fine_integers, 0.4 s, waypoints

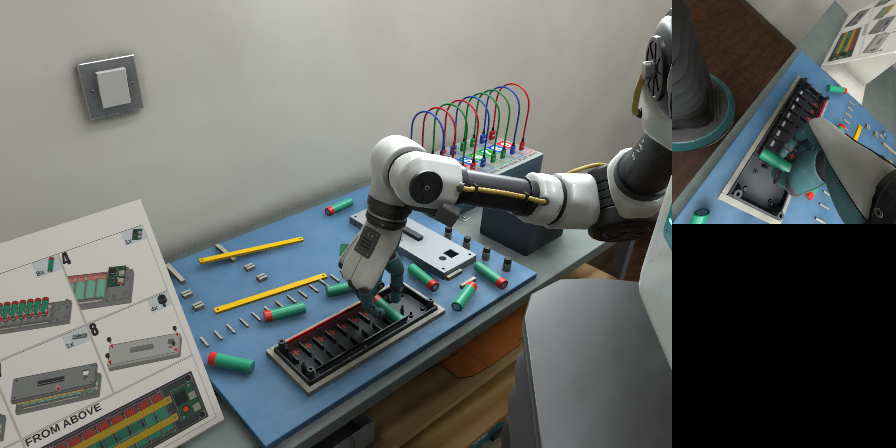R 305 -323 42, -23 -26 -94, 61 71 -35, 10, tips 15 29 124, 16 62 125, 7 45 62, -10 42 56, -22 41 51. Base. Camera 240 363 595, 17 -84 -51, -98 -20 -1
30481,-32254,4214,-10293,-27898,4955,958,1540,2906,12428,1587,6228,12480,696,4500,6245,-1022,4191,5624,-2169,4134,5073,0,0,0

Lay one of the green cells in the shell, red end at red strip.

30550,-32225,4517,-10292,-27895,4956,1131,1552,2841,12431,1490,6555,12578,694,4502,6236,-1044,4211,5614,-2095,4050,5122,-3,-6,1
